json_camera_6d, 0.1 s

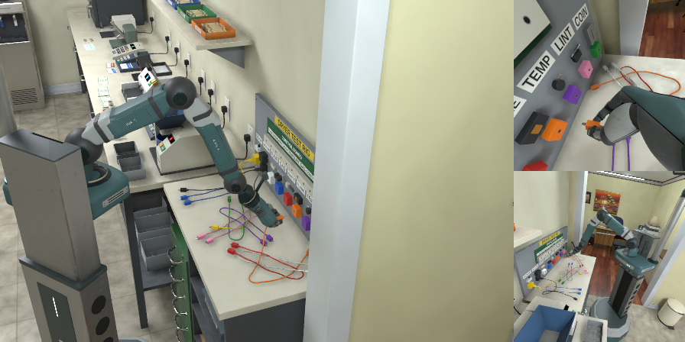R 77 167 1911, 45 20 87, 37 84 -38, 2, tips 16 34 124, 16 58 126, 7 45 62. Base. Camera 2007, 0 -87 -50
{"arm": {"position": [0.077, 0.167, 1.911], "rotation": [0.810, -0.498, -0.311, 0.372, 0.845, -0.384], "gripper": 0.002, "thumb": [0.016, 0.034, 0.124], "index": [0.016, 0.058, 0.126], "middle": [0.007, 0.045, 0.062]}, "base": [0.000, 0.000, 0.000]}

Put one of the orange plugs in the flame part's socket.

{"arm": {"position": [0.071, 0.158, 1.935], "rotation": [0.848, -0.358, -0.390, 0.241, 0.917, -0.318], "gripper": 0.001, "thumb": [0.018, 0.047, 0.120], "index": [0.018, 0.044, 0.122], "middle": [0.006, 0.045, 0.063]}, "base": [0.000, 0.000, 0.000]}
